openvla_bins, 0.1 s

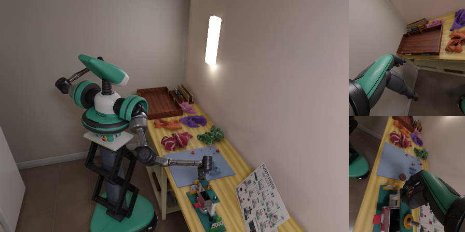R 149 350 1372, -4 86 51, 6 -51 86, 21, tips 15 29 123, 21 65 126, 4 66 125, -13 64 122, -28 67 110. L -500 -287 1970, -4 86 52, -50 43 -75, 96, tips 15 12 123, 21 -106 124, 4 -106 125, -13 -107 122, -28 -104 102. Base. Camera 2044, 4 -85 -52

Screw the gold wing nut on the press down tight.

128 128 128 128 128 128 85 128 127 129 128 128 128 128 128 128 128 130 128 128 130 128 128 128 128 128 128 128 255 128 128 128 128 128 128 128 128 128 128 128 128 128 128 128 128 128 128
